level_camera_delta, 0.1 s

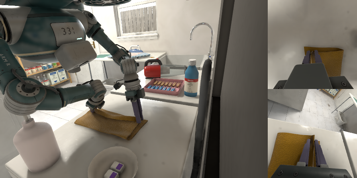R -241 362 643, -35 71 61, 54 -38 75, 15. L -11 362 523, 11 98 -16, -43 -10 -90, 15. Camera 1238, -4 39 92, 100 10 0

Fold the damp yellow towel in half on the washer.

R501499503500500500515 L502500504500500500515
